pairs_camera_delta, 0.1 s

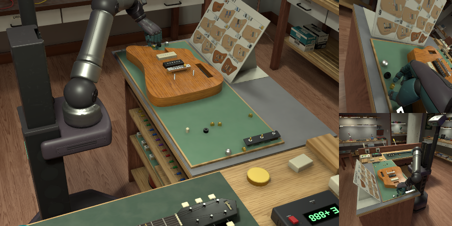R -75 -320 2076, -1 82 58, 92 23 -31, 11, tips 15 28 124, 15 66 126, 7 44 74, -9 40 66, -22 39 59. Base. Camera 1831, 2 -81 -58

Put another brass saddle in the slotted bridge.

position x=+0 y=+1 z=+0 grip=-4 thumb thumb_x=+0 thumb_y=+4 thumb_z=+0 index index_x=+0 index_y=-6 index_z=+0 middle middle_x=+0 middle_y=+0 middle_z=+0 ring ring_x=+0 ring_y=+0 ring_z=+0 little little_x=+0 little_y=+1 little_z=-1 | base forward=+0 left=+0 turn_left=+0.0
